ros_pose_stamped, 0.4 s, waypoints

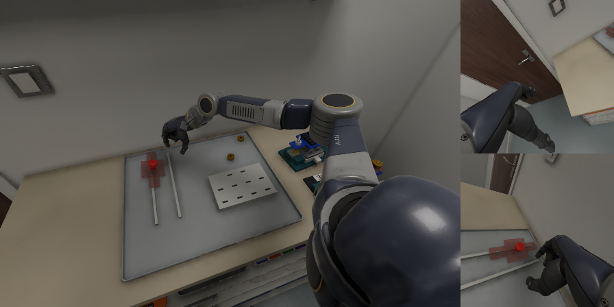R 647 -192 113, 5 18 -98, 87 48 13, 28, tips 15 17 124, 15 76 126, 6 43 74, -10 41 66, -21 39 59. L 368 451 346, 0 0 -100, -100 0 0, 96, tips 15 12 123, 21 -106 124, 4 -106 125, -13 -107 122, -28 -104 102. Base. Head -34 44. Camera 101 -46 600, 59 -41 -70, -57 -83 0
right_pose: {position: {x: 0.6469, y: -0.1923, z: 0.1126}, orientation: {x: -0.501, y: -0.860, z: -0.090, w: 0.024}}
right_gripper: {position: 0.0277}
right_thumb: {thumb_x: 0.0152, thumb_y: 0.0172, thumb_z: 0.1240}
right_index: {index_x: 0.0153, index_y: 0.0765, index_z: 0.1257}
right_middle: {middle_x: 0.0061, middle_y: 0.0434, middle_z: 0.0740}
right_ring: {ring_x: -0.0099, ring_y: 0.0407, ring_z: 0.0656}
right_little: {little_x: -0.0213, little_y: 0.0393, little_z: 0.0593}
left_pose: {position: {x: 0.3679, y: 0.4512, z: 0.3464}, orientation: {x: 0.707, y: -0.707, z: -0.001, w: 0.001}}
left_gripper: {position: 0.0960}
left_thumb: {thumb_x: 0.0151, thumb_y: 0.0120, thumb_z: 0.1231}
left_index: {index_x: 0.0211, index_y: -0.1057, index_z: 0.1242}
left_middle: {middle_x: 0.0040, middle_y: -0.1062, middle_z: 0.1253}
left_ring: {ring_x: -0.0125, ring_y: -0.1069, ring_z: 0.1215}
left_little: {little_x: -0.0281, little_y: -0.1044, little_z: 0.1022}
base: {forward: 0.0000, left: 0.0000, turn_left: 0.000}
head: {pan: -0.601, tilt: 0.768}

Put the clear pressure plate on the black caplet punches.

right_pose: {position: {x: 0.6889, y: -0.1135, z: 0.0860}, orientation: {x: -0.463, y: -0.878, z: -0.114, w: 0.026}}
right_thumb: {thumb_x: 0.0154, thumb_y: 0.0169, thumb_z: 0.1244}
right_index: {index_x: 0.0153, index_y: 0.0767, index_z: 0.1252}
right_middle: {middle_x: 0.0061, middle_y: 0.0435, middle_z: 0.0742}
right_ring: {ring_x: -0.0100, ring_y: 0.0407, ring_z: 0.0649}
right_little: {little_x: -0.0217, little_y: 0.0393, little_z: 0.0587}
left_pose: {position: {x: 0.3680, y: 0.4519, z: 0.3459}, orientation: {x: 0.707, y: -0.707, z: 0.000, w: 0.001}}
base: {forward: -0.0001, left: -0.0001, turn_left: 0.000}
